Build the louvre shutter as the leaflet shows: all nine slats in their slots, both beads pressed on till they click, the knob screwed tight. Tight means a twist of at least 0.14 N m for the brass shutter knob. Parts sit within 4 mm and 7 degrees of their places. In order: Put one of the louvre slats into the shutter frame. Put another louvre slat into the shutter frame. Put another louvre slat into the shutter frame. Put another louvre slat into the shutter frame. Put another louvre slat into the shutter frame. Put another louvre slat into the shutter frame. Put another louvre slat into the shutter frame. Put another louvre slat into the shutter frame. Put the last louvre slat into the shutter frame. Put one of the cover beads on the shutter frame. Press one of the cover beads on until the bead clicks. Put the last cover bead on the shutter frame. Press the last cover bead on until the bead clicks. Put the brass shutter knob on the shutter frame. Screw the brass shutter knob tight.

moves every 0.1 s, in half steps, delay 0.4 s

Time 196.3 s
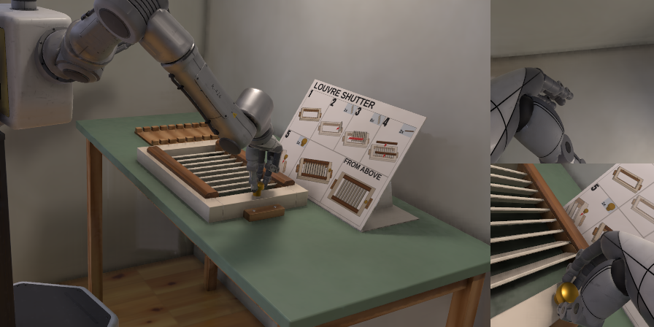C519 R520623578500600500543500590026t515526634i526568635m507569636r489547560e454520518 L402566764581444482473492404104t509510633i525388635m506387635r489387631e292642717

R496498501498406500500r500499506
R496498501498394500500t500501500r500499506
R496500501498392500500r500499506
R496500501498392500500t500503500m500500499r500498505
R496498499498392502500r500498504
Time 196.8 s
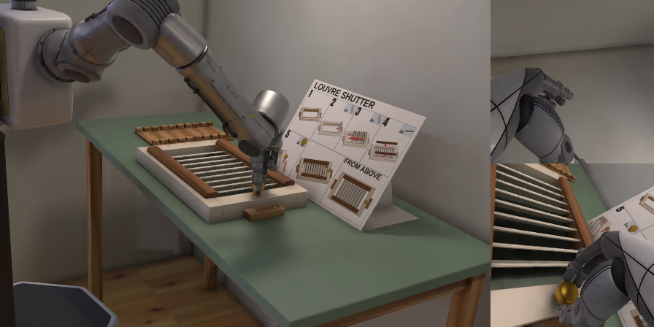C519 R520623578501600500502499600034t514523634i526573635m507573636r489546562e459523520 L402566763581445482473492404104t509510633i525388635m506387635r489387631e292642716

R496498499496394503500
R496498499496394501500
R498498498498392500500e549518547
R498496498498392500500
R498496500496392499500
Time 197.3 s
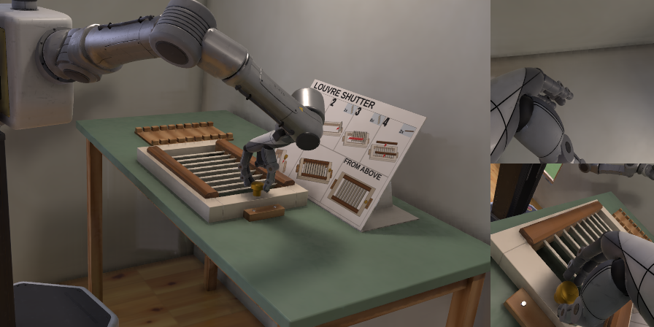C519 R519623578501600501419500558034t514525634i526576635m507576635r489544571e476532529 L402566764581445482473492404104t509510633i525388635m506387635r489387631e292642716

R498498498496392499500
R498498500496392501500
R500496500496394501500
R500496500498394498500
R498498500498392498500
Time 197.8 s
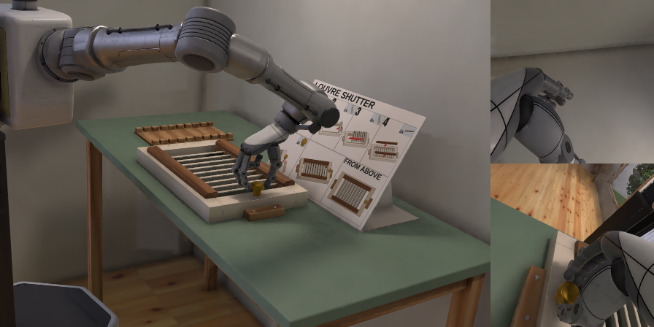C519 R519623577501600501406501466034t514525634i526576635m507576635r489543571e486536538 L402566764581445482473492404104t509510633i525388635m506387635r489387631e292642716

R498498500498392498500
R500496500498392498500
R500496500500394498500
R498498500500394498500
R498498500500392498500
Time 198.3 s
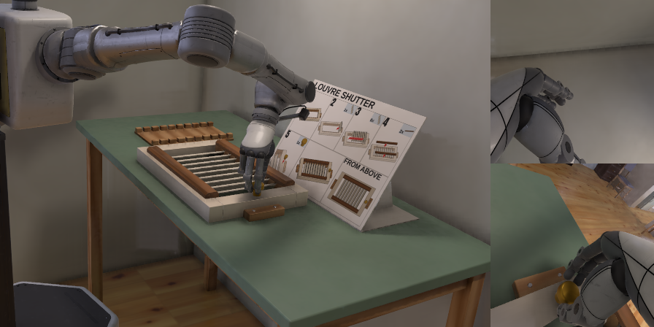C519 R520623577500600501475501403034t514525634i526576635m507576635r489543571e486534540 L402566764581444482473492404104t509510633i525388635m506387635r489387631e292642716

R498496500500392498500
R498496500502392498500e419478445
R498496502502392498500
R496496503502392498500
R496496501502400498500
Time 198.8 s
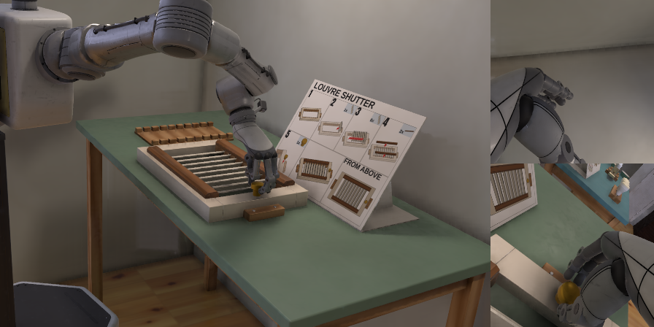C519 R520623577499600500566500425034t514525634i526576635m507576635r489543571e475529530 L402566764581444481473492404104t509510633i525388635m506387635r489387631e292642716

R498494500504436497500e456488483
hold
hold
R498498498
R498498498t500501500i499499500m500499500
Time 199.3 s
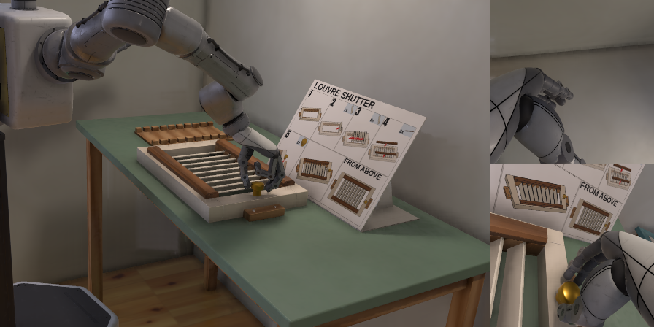C519 R520623577500600499600500506034t514525634i526576635m507576635r489543571e456522518 L402566763581444481473492404104t509510633i525388635m506387635r489387631e292641717

Rt501504500i499496500m500496500
hold
R498498500500502500500t500499500i500496500m500496500
R498498500500504500500t500499500i500496500m500496500
R500498500500508500500i500496500m500496500
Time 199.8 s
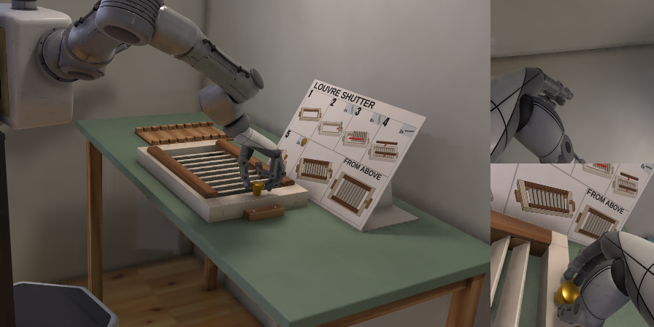C519 R520623577500600500599500510033t514526634i526575635m507575635r489543571e453522517 L402566764581445481473492404104t509510633i525388635m506387635r489387631e292642717

R498498500500514500500i500496500m500496500
R498498498500530500500i500495500m500501500
R498498498498550500500t500502500i501500500m500499500
R496498499498574500500t501511498i499497499m500495498r500500499
R498500498498594500500t502520495i498492497m499491497r500500497
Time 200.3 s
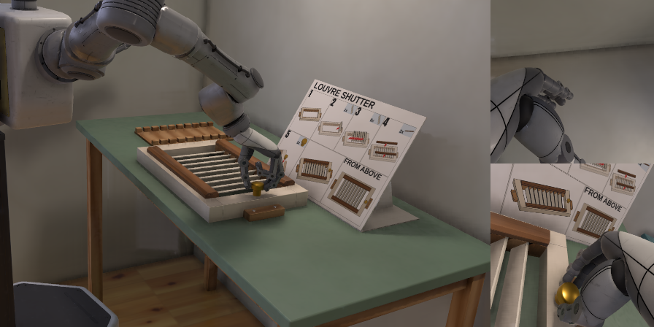C519 R520623577500600500600500506028t514525634i525569635m507569635r489543571e454522517 L402566764581445482473492404104t509510633i525388635m506387635r489387631e292642716

R498500498498602500500t502525493i498488496m499488495
R496498499498604500500t502524493r500500497
R496498499498604500500t502524493i498487496m500488495r500500497
R496498499498604502500t502524493r500500497
R496498501498604502500t502524493r500500497
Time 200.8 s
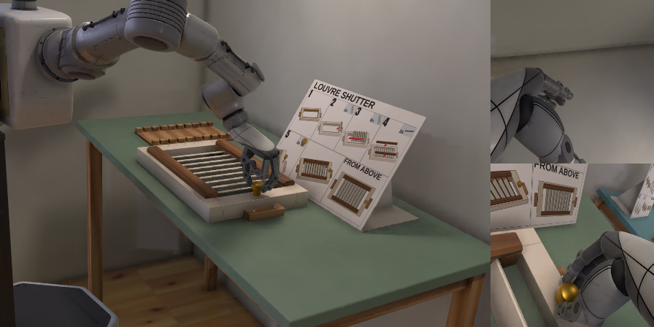C519 R520623577500600501585501448024t515528634i525568635m507568635r489543569e464525522 L402566764581445482473492404104t509510633i525388635m506387635r489387631e292642716

R496498501498606502500t502524493i498488496r500501497e549518547
R496498501498606502500t502524493r500501497
R496498501500604500500t502524493r500501497
R496498501500604500500t501524493r500501498
R496498503500604502500t501524493
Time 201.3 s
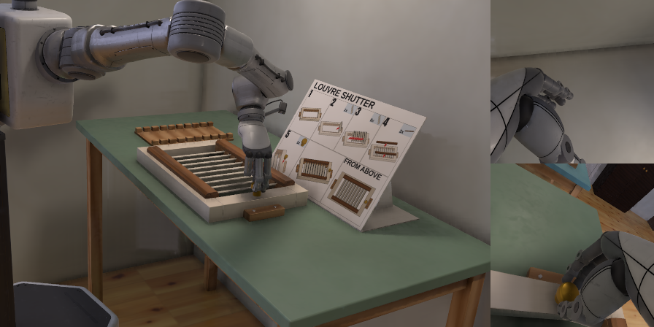C519 R520623577501600501507501400023t515528634i526567635m507568635r490543565e481532535 L402566764581445482473492404104t509510633i525388635m506387635r489387631e292642716

R498498502500604502500t501524493r499502499
R498498502502602500500t501524493
R498498502502602500500t501524493
R498498502502602500500t501523493
R498498502502604500500t501523493
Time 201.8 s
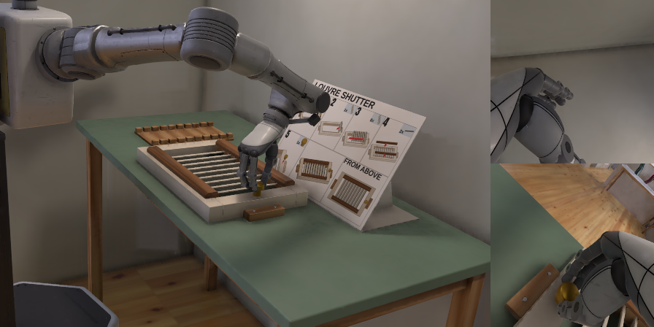C519 R519623577500600500423500436023t515529634i526567635m507568635r489545561e487535541 L402566763581445482473492404104t509510633i525388635m506387635r489387631e292641716

R498498502502602498500t501523493
R498498502502596498500t501523493
R500498500502588500500t501524493
R500498500502582500500t501524493
R500498500502578498500t501523493
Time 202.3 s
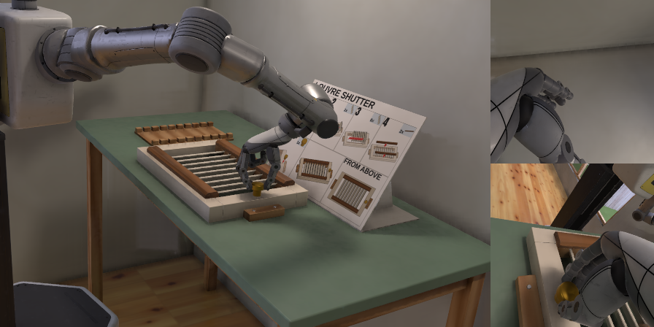C519 R519623577500600499403500525023t515529634i526567635m507568635r488547560e483536536 L402566763581445481473492404104t509510633i525388635m506387635r489387631e292641716

R500498500502574498500t501523493e453478469
R500498500502572498500t501523493
R500498500502570498500t501524493
R498498500502572498500t501524493m499490496
R496498499502572500500t501524492
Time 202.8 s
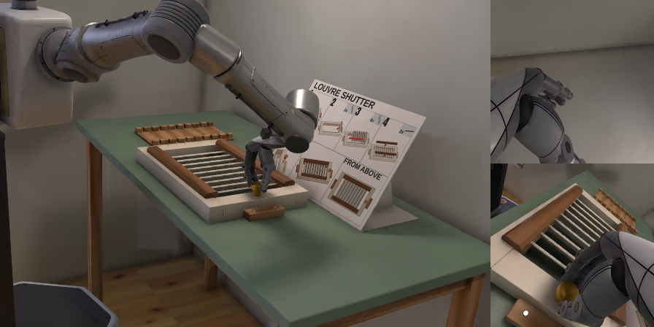C519 R519623578500600499449501586023t515529634i527567635m507568635r488547560e472529527 L402566764581445481473492404104t509510633i525388635m506387635r489387631e292641717

R494498499502570500500t501524492m499493497
R494500499502566498500t501524492i497486495
R492498500500558498500t501524492m500495498
R494498501500536498500t501524492
Rt501523493m500493498
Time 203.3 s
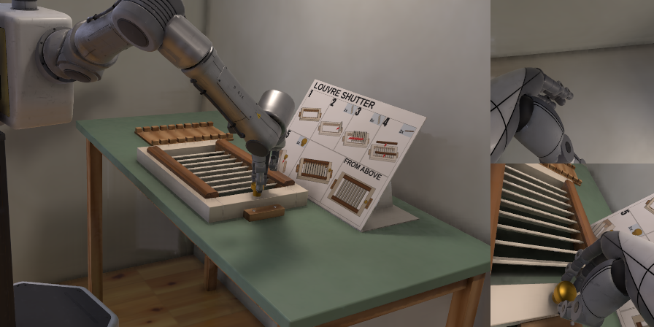C519 R521623578499600500511500599021t515529634i527568636m507565634r488547560e461524520 L402566764581445482473492404104t509510633i525388635m506387635r489387631e292642716

Rt501523493i496486495
Rt501523493
Rt501527491i496484494m500492496
R493500504500502500500t502529490i496483494m500491496
R493500504500504500500t502530490
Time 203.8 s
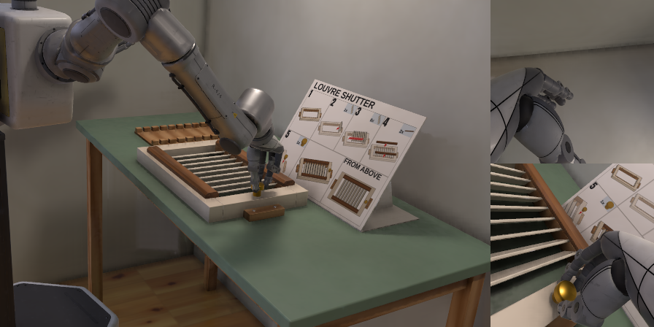C519 R521623577500600500544500590021t515529634i528568636m506565634r488547560e454520518 L402566763581445481473492404104t509510633i525388635m506387635r489387631e292642716

R493500504500510500500t502530489i496482493
R492500502500516500500t502530489
R492500502500522500500t502530489
R493500504500526500500t502530489
R495500503500530500500t501530490m499490496
R495500503500530500500t502530489
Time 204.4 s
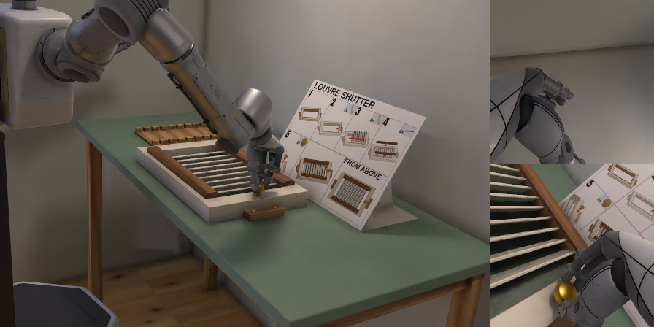C519 R521623577500600500549500587021t515529634i528567635m507565634r488547560e453519518 L402566763581445481473492404104t509510633i525388635m506387635r489387631e292642716

R495500503500520500500t502530489
Rt502530489
Rt502530489
Rt502530489
Rt501523493i496486495m500494497
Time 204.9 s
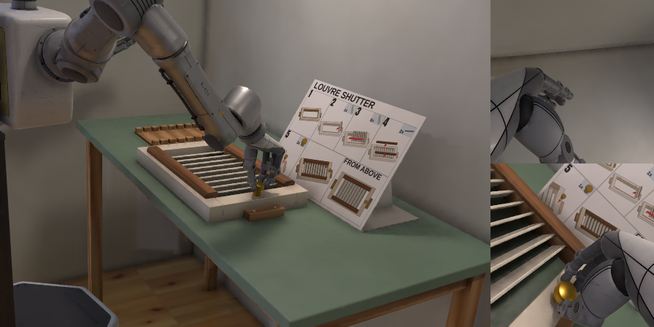C519 R521623577500600500568500573021t515529634i528567635m506565634r488547560e451517518 L402566763581445482473492404104t509510633i525388635m506387635r489387631e292642716

Rt500508498i498495499m500498499
R493498506t500499500i500501500m500501500
R493496506
Ri500501500m500501500
Rt500500499i500501500
Rt500498500i500503500m500502500
Rt499495500i500507500m500509500r500499503
Rt499492500i499510500m500515500r500499506
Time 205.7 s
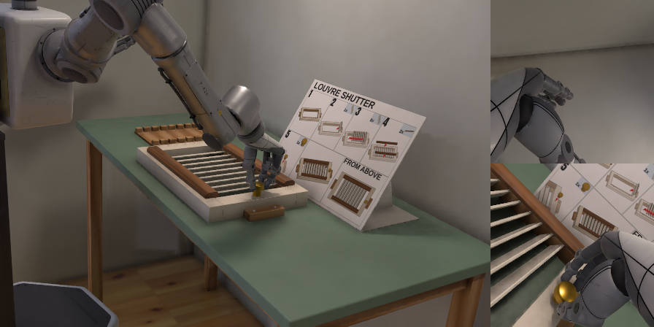C519 R520623577500600500569500572024t515527634i528569636m506566635r488547560e451517518 L402566764581445482473492404104t509510633i525388635m506387635r489387631e292642716

Rt499494500i498508500
R498498500500496500500t501504500i498499500m501500500r500499506
R498498500500480500500r501498505
R498498500500458498500e507520494
R498498500500440500500r500499502
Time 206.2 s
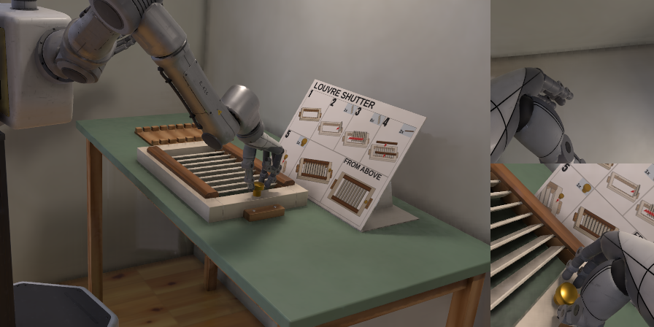C519 R520623578500600500569500572037t514522634i528576636m506575635r489546563e451517518 L402566764581445482473492404104t509510633i525388635m506387635r489387631e292642716

R498500500500430500500r500500501
R498500500500424500500r500500501
R496500501500422500500
R496500501500424502500
R496500501498426502500
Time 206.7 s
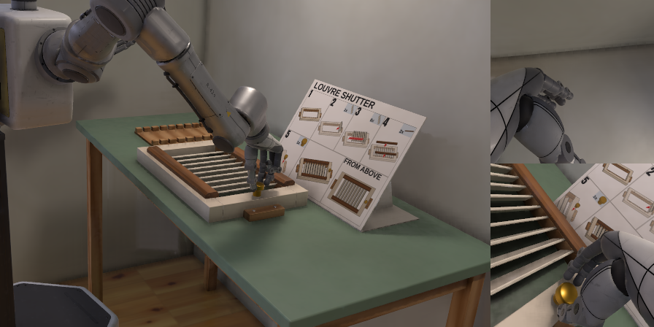C519 R520623578501600500547500588033t514526634i526575636m507575635r489544570e453520518 L402566764581445481473492404104t509510633i525388635m506387635r489387631e293642716

R498500500498432500500
R498498500498444500500
R496498501500466502500
hold
hold
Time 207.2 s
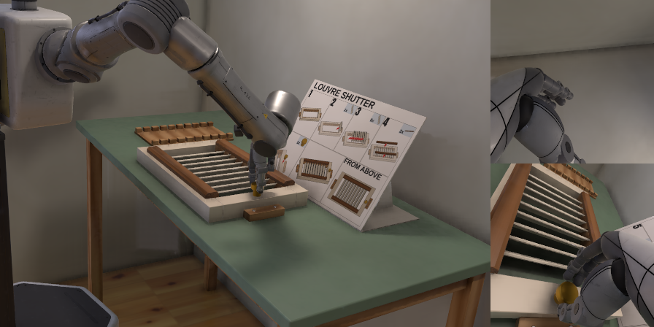C519 R520623578501600500481500598033t514526634i526575636m507575635r489544571e464525522 L402566763581445481473492404104t509510633i525388635m506387635r489387631e293642716

hold
R498498500t500501501i500497500m500499501
R498498500498502498500t501504501i500494500m500496501
Rt501505500
R498498500500504500500t500501500i500494500m500494500
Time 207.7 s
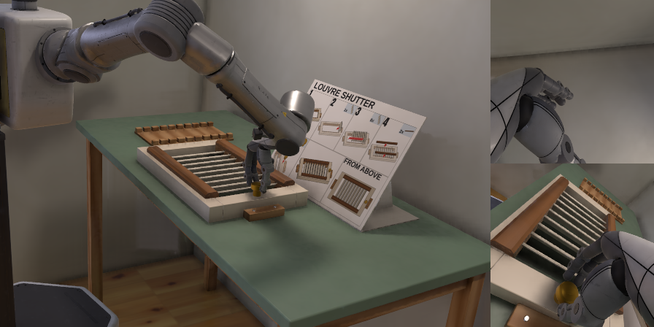C519 R520623578500600501456499590033t515526634i526575636m507575635r489544571e469528525 L402566763581445481473492404104t509510633i525388635m506387635r489387631e293642716

R498498500502508500500i500499499m500494499
R498498500500514500500m500494499
R498496498500528500500t501503499i499498499m500499499
R498496498500538500500t502516496i498492499m499495498r500500499
R496498499500528500500t503526492i498487497m499490496r500500497
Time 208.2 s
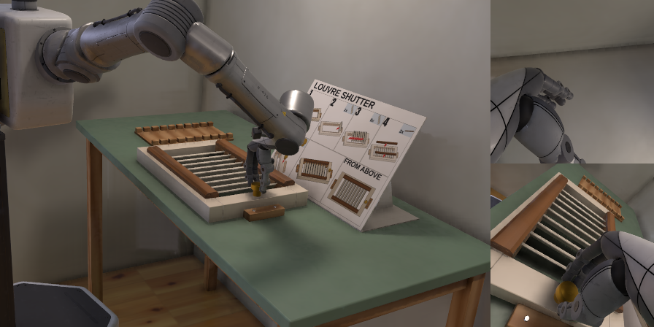C519 R520623578500600500458500591027t515527635i526569636m507570636r489544571e469528525 L402566763581445482473492404104t509510633i525388635m506387635r489387631e293642716

R498498500500518500500t504535487i497482494m499484493e488500490
R498498500502534500500t504534488r500500497
R498498500502558498500t503534488r500500497
R496498499500568498500t503534488r500500497
R496498499500570500500t503534487m499488494r500500497
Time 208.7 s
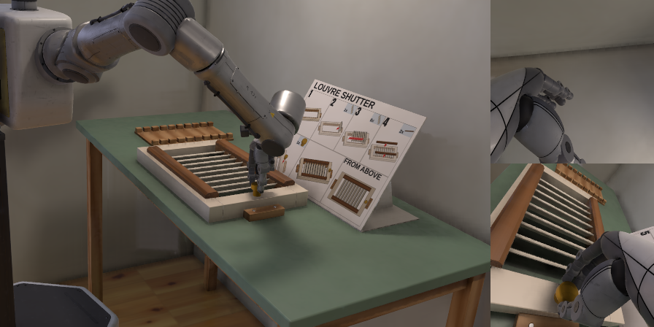C519 R520623578500600500479500598023t515528634i526568636m507567635r489544569e465526523 L402566763581444481473492404104t509510633i525388635m506387635r489387631e293642716

R492498500500570500500t503534487i497482494m499490496r500501497
R490498500500568500500t503534487m499493497r500501497
R488498502502564500500t504533487i496482494m499492496r500501497
R491498504502558500500t503532488m500491495
R489500506502538500500t503532488r500501498
